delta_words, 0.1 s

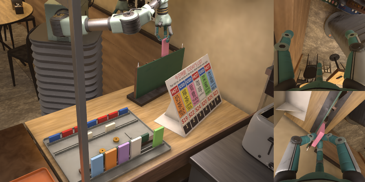R 191 654 1568, 17 98 -6, -69 17 70, 12, tips 0 -17 147, 10 8 145, -9 8 145. L -64 686 1901, 0 100 0, -9 0 -100, 142, tips 0 82 147, 71 -41 147, -71 -41 147. Base. Camera 974, 3 54 84, 100 -5 0

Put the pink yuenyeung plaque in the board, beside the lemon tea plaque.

R right 5 down 14 away 4 tipnear 2 tipleft 2 close 12t500505498i498498499m501498499 L right 0 B500500500
